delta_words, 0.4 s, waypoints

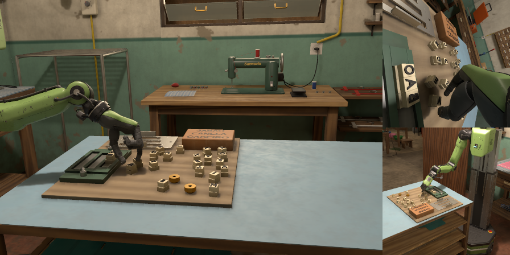R -179 353 954, 20 86 -46, 92 0 40, 15, tips 15 26 124, 15 68 126, 7 44 74, -10 40 66. Base. Camera 407, -1 27 96, 100 3 0

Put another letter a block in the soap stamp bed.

R left 1 down 7 away 1 tipnear 12 ccw 15 tipright 8 open 1t500500500i500500500m500500500r500500500 B500500500
